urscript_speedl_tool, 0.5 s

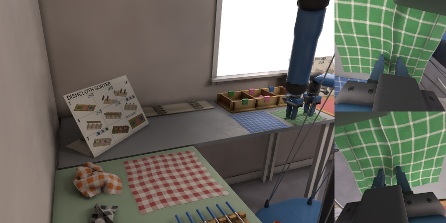R 869 616 1479, 0 100 0, -35 0 94, 29. L 740 616 1431, 0 100 0, 35 0 -94, 29. Base. Camera 629, 0 38 93, 100 0 0

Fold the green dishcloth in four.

speedl(in_tool([0.000, 0.000, 0.001, 0.00, 0.00, 0.00]), a=5) # right
rq_move(207) # right
speedl(in_tool([0.000, 0.000, -0.001, 0.00, 0.00, 0.00]), a=5) # left
rq_move(203) # left
set_base([0.000, 0.000, 0.000])
